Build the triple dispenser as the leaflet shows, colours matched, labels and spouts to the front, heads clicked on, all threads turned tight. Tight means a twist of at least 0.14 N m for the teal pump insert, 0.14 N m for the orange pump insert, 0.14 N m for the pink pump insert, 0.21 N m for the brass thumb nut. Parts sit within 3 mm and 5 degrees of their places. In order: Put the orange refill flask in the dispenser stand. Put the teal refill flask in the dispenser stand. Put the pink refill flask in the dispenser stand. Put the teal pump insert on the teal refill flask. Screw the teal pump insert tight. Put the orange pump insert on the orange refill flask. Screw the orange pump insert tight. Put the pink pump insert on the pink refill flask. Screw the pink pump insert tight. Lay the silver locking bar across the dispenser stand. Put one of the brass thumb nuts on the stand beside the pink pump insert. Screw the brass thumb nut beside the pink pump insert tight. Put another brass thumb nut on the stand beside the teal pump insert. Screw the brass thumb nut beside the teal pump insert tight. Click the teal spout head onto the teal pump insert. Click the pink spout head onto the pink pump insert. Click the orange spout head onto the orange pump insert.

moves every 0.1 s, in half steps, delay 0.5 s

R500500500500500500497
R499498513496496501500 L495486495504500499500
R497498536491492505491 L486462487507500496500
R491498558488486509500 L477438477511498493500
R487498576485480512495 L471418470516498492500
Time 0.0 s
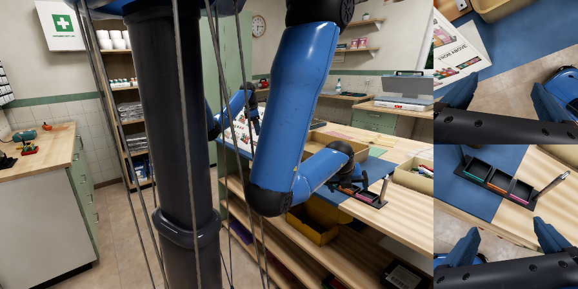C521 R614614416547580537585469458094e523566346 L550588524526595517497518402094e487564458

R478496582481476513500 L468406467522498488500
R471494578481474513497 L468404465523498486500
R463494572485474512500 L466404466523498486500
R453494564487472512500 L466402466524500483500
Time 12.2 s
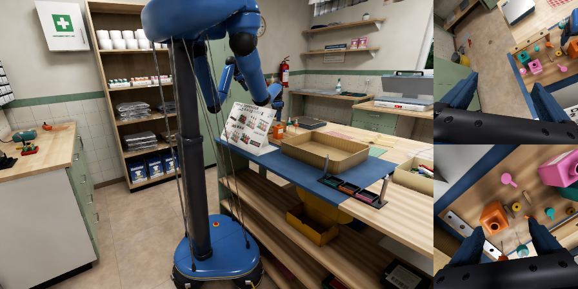C521 R602602620503600509487492599077e559548547 L553544657551573544499552415094e491568603

hold
R499502498498498501500
hold
hold
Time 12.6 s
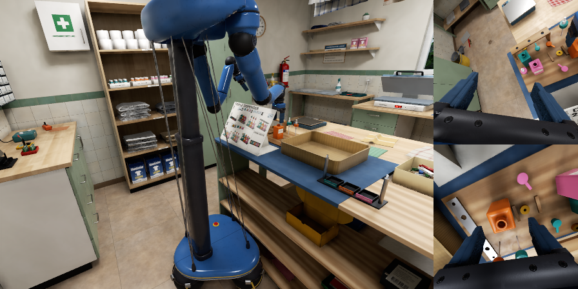C521 R604605616501600502465498593077e561547548 L553544657551573544499552415094e491568604

hold
hold
R498516501500504500500
R497532503500508500500
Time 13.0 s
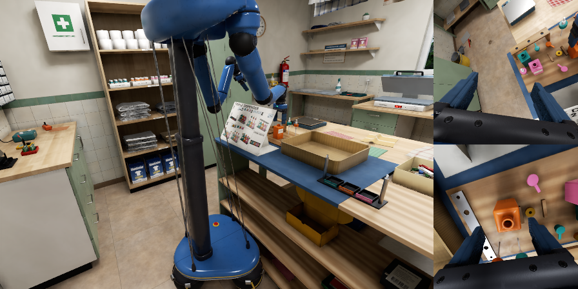C521 R605606615500600500458500591077e562547548 L553544657551573544499552415094e491568604

R499542504
R499544504502504499500
R499544502
R500538500
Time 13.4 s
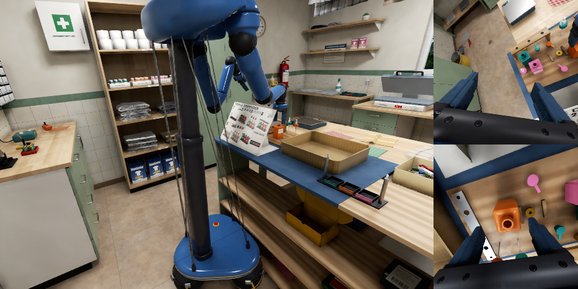C521 R605606615500600500459500591077e562547548 L553544657551573544499552415094e491568604

R499530498
R499522498
R500512500
R500502500
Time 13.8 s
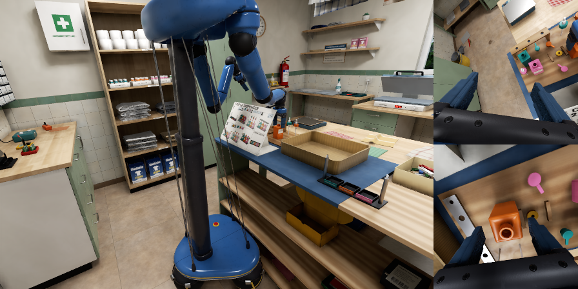C521 R605616616500600500463500593077e562545549 L553544657551573544499552415094e491568604

hold
R500500500500500500460
R500500500500500500460
R500498500500500500460
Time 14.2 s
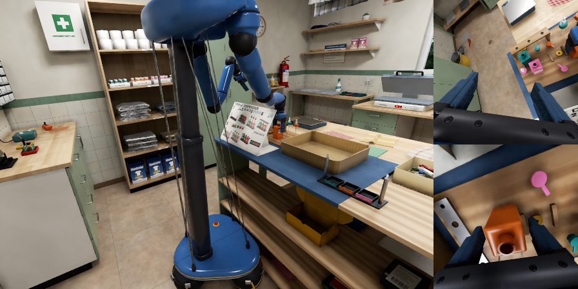C521 R605622615500600500463500593077e563544550 L553544657551573544499552415094e491568604

hold
R499500498500500500460
R499500498500500500490
R500500500500500500490
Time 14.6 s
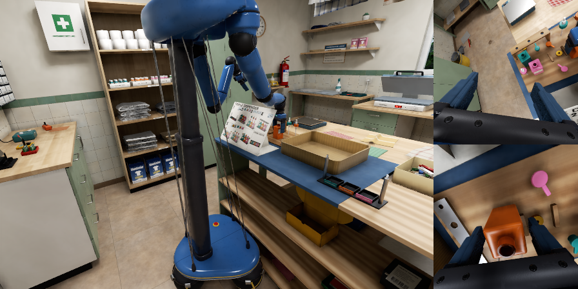C521 R605622616500600500463500593077e563544550 L553544657551573544499552415094e491568604

R500500500500500500490
hold
hold
hold
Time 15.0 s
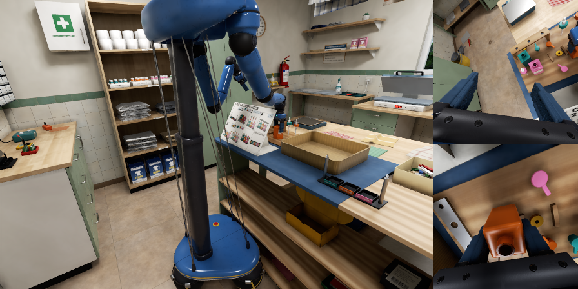C521 R605622615500600500463500593056e563544550 L553544657551573544499552415094e491568604

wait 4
R499500502
hold
hold
hold
R500478500
R501456498
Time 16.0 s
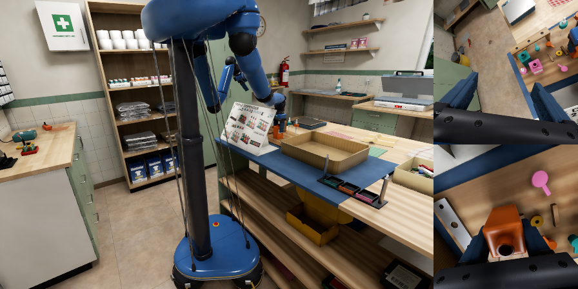C521 R605622615500600500463500593056e563544550 L553544657551573544499552415094e491568604

R510436485503506497500
R522428467507512494500
R539434444511518489500
R553446426517524485500
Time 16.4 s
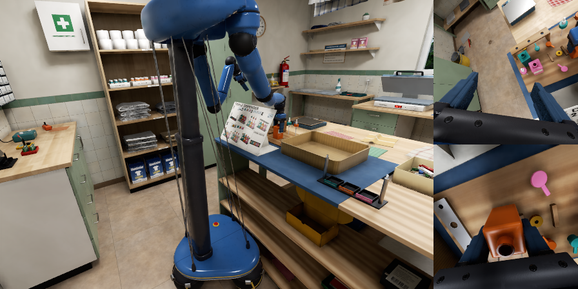C521 R605620616500600500463500593056e563545550 L553544657551573544499552415094e491568604

R558454416519526485500
R558458414517526485500
R553464411513526488500
R548470407510526491500
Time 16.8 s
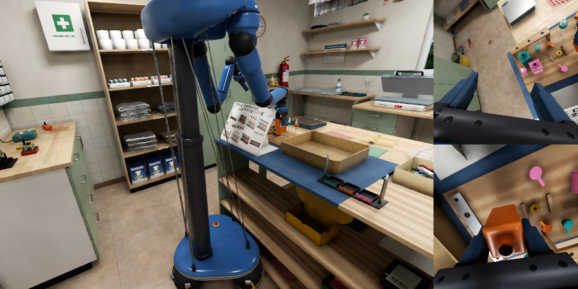C521 R610606609506600506470496595056e560553541 L553544657551573544499552415094e491568604

R540476402509526494500
R535482398505524495500
R532488394503524497500
R529494393502524499500
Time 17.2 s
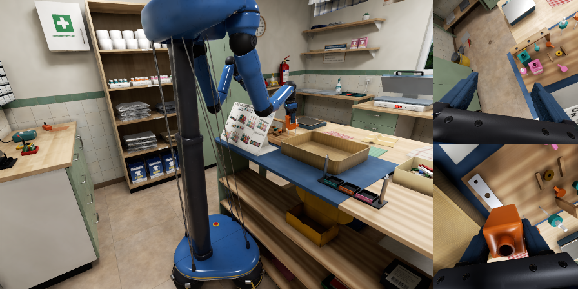C521 R622596590518597517489485598056e557561525 L553544657551573544499552415094e491568604

R527498391498522501500
R525500392498522501500
R523500392498522501500
R521500391496522501500
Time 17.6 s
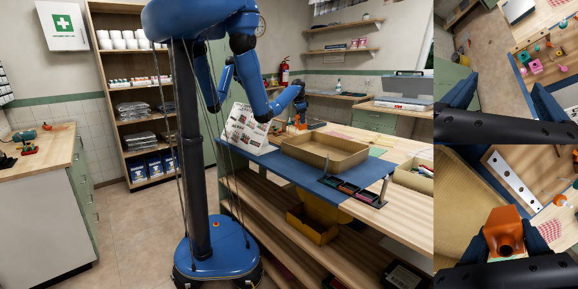C521 R630592568525595518506480598056e555566514 L553544657551573544499552415094e491568604

R523500391496522499500
R523500392498522499500
R523500391498522501500
R521500391498524501500
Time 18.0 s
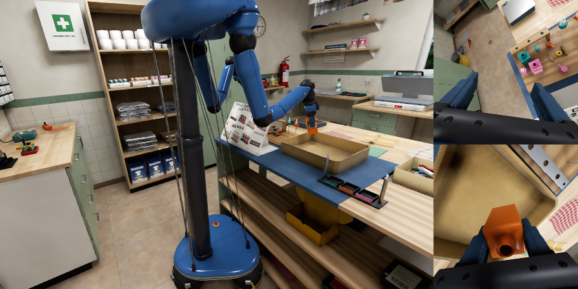C521 R636592544527595513523480595056e553568506 L553544657551573544499552415094e491568604

R519500392498524501500
R514502391499522502500
R510502390499522504500
R504504391500524508500
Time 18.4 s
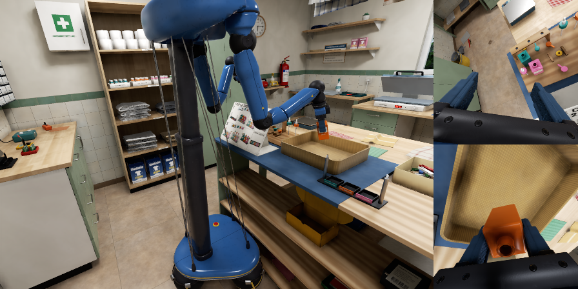C521 R640592520529596507539482590056e552568500 L553544657551573544499552415094e491568604

R498506391501524510500
R494508392501524512500
R488510392502526516500
R484508393503526518500
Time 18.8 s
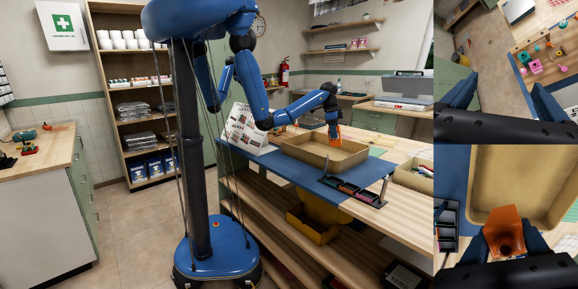C521 R644593495528596502554483582056e554568495 L553544657551573544499552415094e491568604

R478510394503524520500
R475512397503524520500
R479510414502520516500
R484506438499516513500
